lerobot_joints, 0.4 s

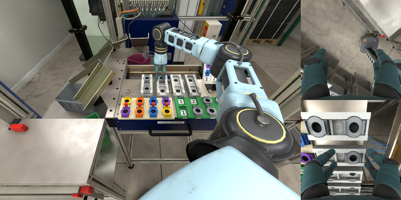R joints 85 66 -83 70 88 -92 45, 511 -481 70, -1 1 -100, 75 -66 -1, 72, tips 19 -44 131, 19 44 131, -19 44 131, -19 -44 131. L joints 8 145 2 69 -39 115 -102, 328 464 448, 0 0 -100, 0 -100 0, 112, tips 19 66 131, 19 -66 131, -19 -66 131, -19 66 131. Torso joints 705. Base. Head -42 48. Camera 112 -53 504, 50 -45 -75, -67 -74 0
{"right_j1.pos": 84.8, "right_j2.pos": 66.2, "right_j3.pos": -82.9, "right_j4.pos": 70.5, "right_j5.pos": 87.7, "right_j6.pos": -91.9, "right_j7.pos": 45.1, "right_grip.pos": 64, "right_thumb_x.pos": 18.6, "right_thumb_y.pos": -43.8, "right_thumb_z.pos": 131.2, "right_index_x.pos": 18.6, "right_index_y.pos": 44.0, "right_index_z.pos": 131.2, "right_middle_x.pos": -18.6, "right_middle_y.pos": 43.8, "right_middle_z.pos": 130.8, "right_ring_x.pos": -18.6, "right_ring_y.pos": -43.9, "right_ring_z.pos": 131.1, "left_j1.pos": 7.6, "left_j2.pos": 144.8, "left_j3.pos": 1.5, "left_j4.pos": 69.2, "left_j5.pos": -38.8, "left_j6.pos": 115.1, "left_j7.pos": -101.7, "left_grip.pos": 100, "left_thumb_x.pos": 18.6, "left_thumb_y.pos": 66.1, "left_thumb_z.pos": 131.1, "left_index_x.pos": 18.6, "left_index_y.pos": -66.1, "left_index_z.pos": 131.0, "left_middle_x.pos": -18.6, "left_middle_y.pos": -66.1, "left_middle_z.pos": 131.0, "left_ring_x.pos": -18.6, "left_ring_y.pos": 66.1, "left_ring_z.pos": 131.0, "t1.pos": 705.4, "forward.pos": 0.0, "left.pos": 0.0, "turn_left.pos": 0.0, "pan.pos": -41.9, "tilt.pos": 48.1}

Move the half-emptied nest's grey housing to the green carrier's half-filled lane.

{"right_j1.pos": 84.7, "right_j2.pos": 64.9, "right_j3.pos": -83.5, "right_j4.pos": 68.5, "right_j5.pos": 87.2, "right_j6.pos": -90.6, "right_j7.pos": 44.4, "right_grip.pos": 64, "right_thumb_x.pos": 18.6, "right_thumb_y.pos": -43.6, "right_thumb_z.pos": 131.1, "right_index_x.pos": 18.6, "right_index_y.pos": 43.8, "right_index_z.pos": 131.2, "right_middle_x.pos": -18.6, "right_middle_y.pos": 44.3, "right_middle_z.pos": 130.5, "right_ring_x.pos": -18.6, "right_ring_y.pos": -44.3, "right_ring_z.pos": 130.8, "left_j1.pos": 7.5, "left_j2.pos": 144.9, "left_j3.pos": 1.5, "left_j4.pos": 69.1, "left_j5.pos": -38.8, "left_j6.pos": 115.2, "left_j7.pos": -101.8, "left_grip.pos": 100, "left_thumb_x.pos": 18.6, "left_thumb_y.pos": 66.1, "left_thumb_z.pos": 131.1, "left_index_x.pos": 18.6, "left_index_y.pos": -66.1, "left_index_z.pos": 131.0, "left_middle_x.pos": -18.6, "left_middle_y.pos": -66.1, "left_middle_z.pos": 131.0, "left_ring_x.pos": -18.6, "left_ring_y.pos": 66.1, "left_ring_z.pos": 131.0, "t1.pos": 705.3, "forward.pos": 0.0, "left.pos": 0.0, "turn_left.pos": 0.0, "pan.pos": -41.8, "tilt.pos": 48.0}
